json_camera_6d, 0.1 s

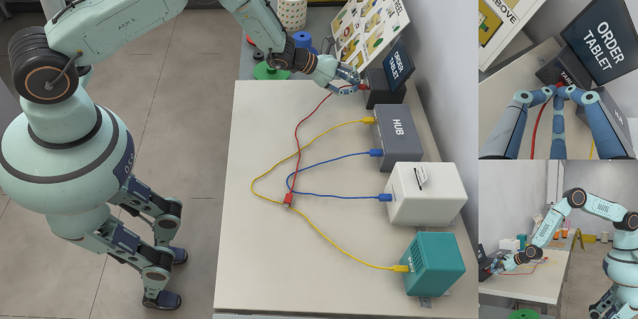R 343 -226 1132, 91 28 32, 12 55 -83, 3, tips 0 -10 147, 5 3 144, -10 7 147. Base. Camera 812, -5 -63 -78
{"arm": {"position": [0.343, -0.226, 1.132], "rotation": [0.404, -0.787, -0.467, 0.120, 0.551, -0.826], "gripper": 0.003, "thumb": [0.000, -0.010, 0.147], "index": [0.005, 0.003, 0.144], "middle": [-0.010, 0.007, 0.147]}, "base": [0.000, 0.000, 0.000]}

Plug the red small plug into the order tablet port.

{"arm": {"position": [0.342, -0.223, 1.131], "rotation": [0.395, -0.787, -0.474, 0.108, 0.552, -0.827], "gripper": 0.000, "thumb": [0.000, -0.004, 0.145], "index": [0.004, 0.002, 0.144], "middle": [-0.004, 0.002, 0.144]}, "base": [0.000, 0.000, 0.000]}
